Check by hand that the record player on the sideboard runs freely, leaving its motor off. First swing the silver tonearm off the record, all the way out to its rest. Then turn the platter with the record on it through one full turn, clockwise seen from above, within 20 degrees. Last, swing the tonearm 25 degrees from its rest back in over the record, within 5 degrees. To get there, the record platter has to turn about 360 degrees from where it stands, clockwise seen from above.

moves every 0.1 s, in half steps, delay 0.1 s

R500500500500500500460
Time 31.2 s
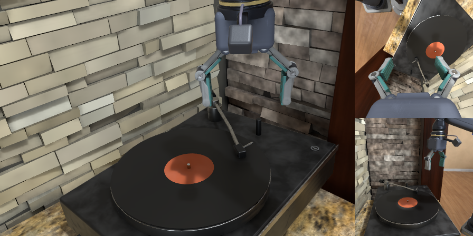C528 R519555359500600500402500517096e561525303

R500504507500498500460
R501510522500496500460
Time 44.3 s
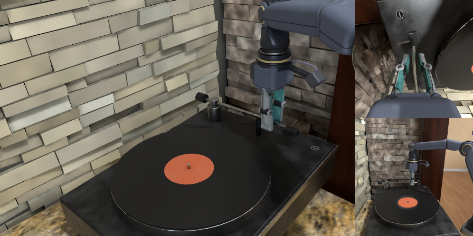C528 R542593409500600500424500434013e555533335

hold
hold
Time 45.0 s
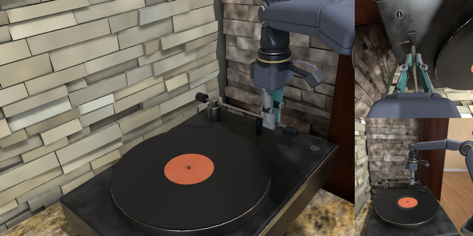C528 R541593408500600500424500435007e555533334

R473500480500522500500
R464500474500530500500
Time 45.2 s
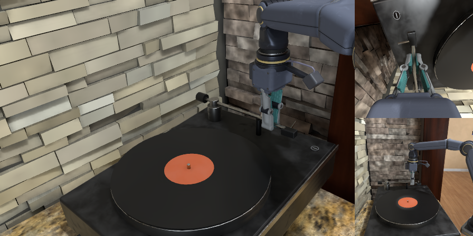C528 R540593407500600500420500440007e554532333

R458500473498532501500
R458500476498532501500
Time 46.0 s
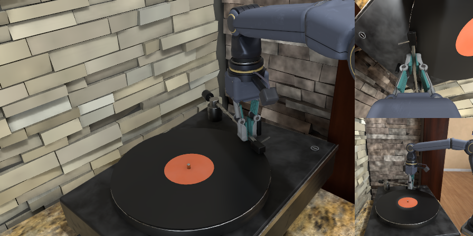C528 R526593399500600500404500473007e551531329

R498500501500500500500
hold
hold
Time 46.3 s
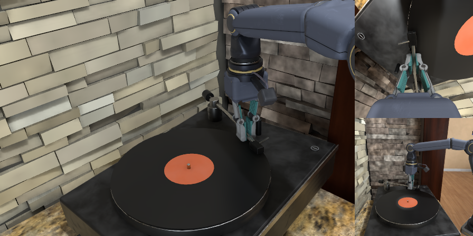C528 R526593399500600500404500474007e551531329

R500500500500498500523
hold
hold
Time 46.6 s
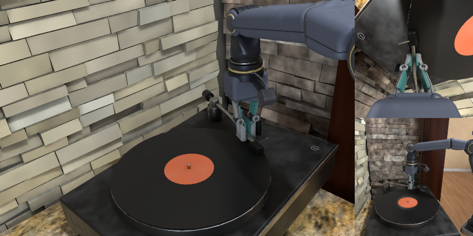C528 R526593399500600500404500473007e551531329

hold
hold
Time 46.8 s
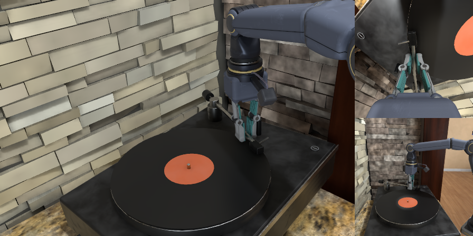C528 R526593399500600500404500473019e551531329

hold
hold
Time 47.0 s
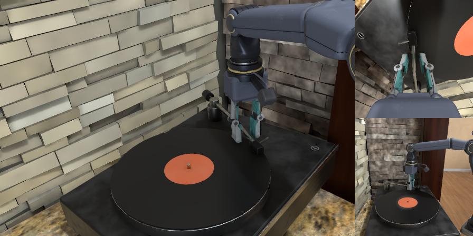C528 R526593399500600500404500473030e551531329

hold
R500498500500500500540
R500486500500500500540
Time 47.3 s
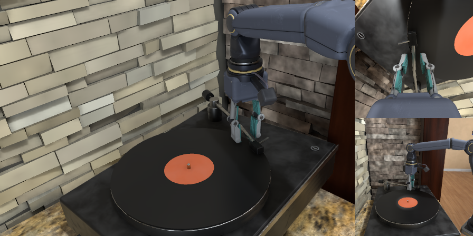C528 R526592399500600500404500473030e551531329

R502470499500500500540
R505444489500500500540
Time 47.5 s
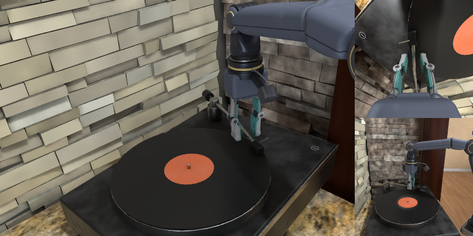C528 R526589399500600500404500473031e551531329

R507426480500500500540
R514424465500500500540
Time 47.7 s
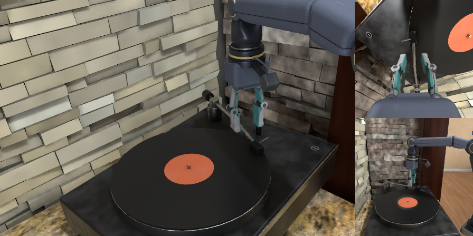C528 R527581397500600500404500473045e552530327

R517432453500500500540
R515454457500500500540
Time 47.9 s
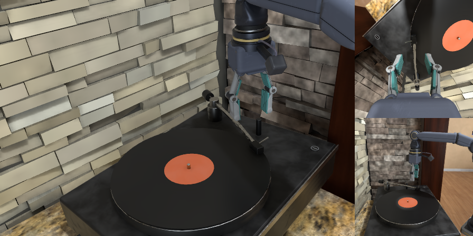C528 R529573392500600500404500473062e554528322

R512476469499500498534
R505492484
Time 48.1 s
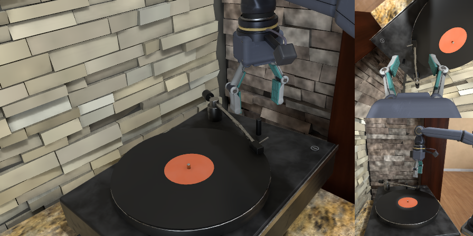C528 R530570388500600500404500473080e555527319

R501498494
hold
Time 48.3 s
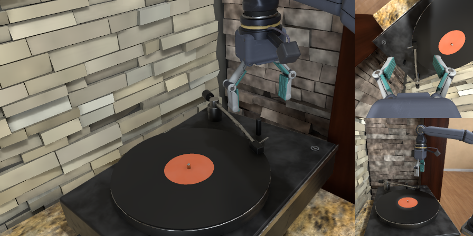C528 R530570387500600500404500473095e555527318

hold
hold
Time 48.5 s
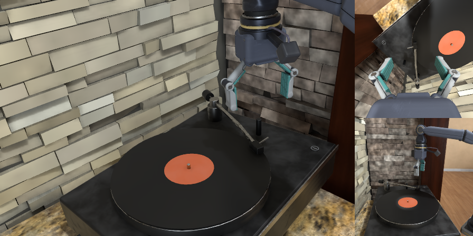C528 R530570387500600500404500473096e555527318

hold
hold
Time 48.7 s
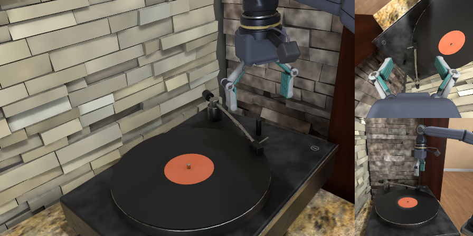C528 R530570387500600500404500473096e555527318

hold
hold
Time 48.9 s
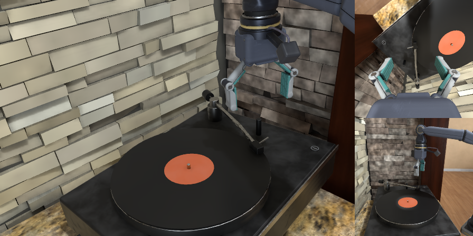C528 R530570387500600500404500473096e555527318

hold
hold
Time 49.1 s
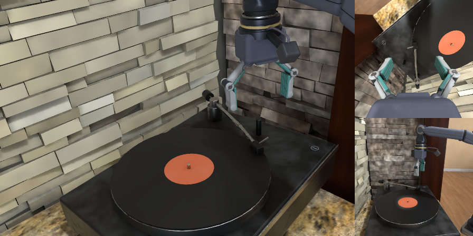C528 R530570387500600500404500473096e555527318

done
